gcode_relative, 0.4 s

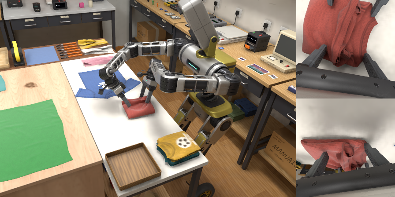R 444 -125 889, -45 28 -85, -10 -96 -26, 88. L 331 -119 889, 39 20 -90, -11 -96 -26, 91. Base. Camera 905 961 1767, -39 -71 -58, -89 45 5

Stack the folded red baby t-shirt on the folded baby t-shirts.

T1 G91 G1 X-1.9 Y0.9 Z-3.7
T2 G91 G1 X1.0 Y0.0 Z-2.0
